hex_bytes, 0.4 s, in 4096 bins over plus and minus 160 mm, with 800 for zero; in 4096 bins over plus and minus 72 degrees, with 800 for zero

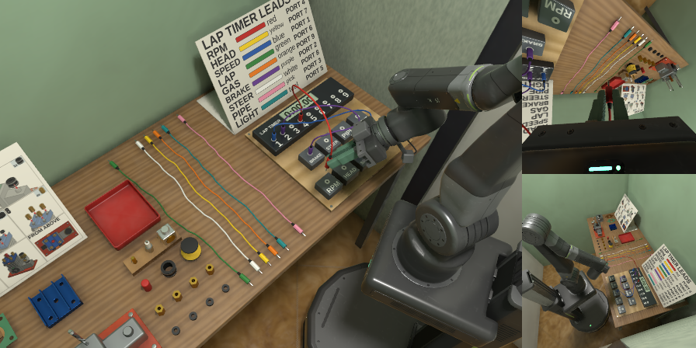R 179 820 590, -75 65 -9, -7 -21 -97, 11. Base. Camera 1042, 1 83 56, 100 -1 0

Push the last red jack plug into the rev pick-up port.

9EF59A81090B7FB695FFF800800800
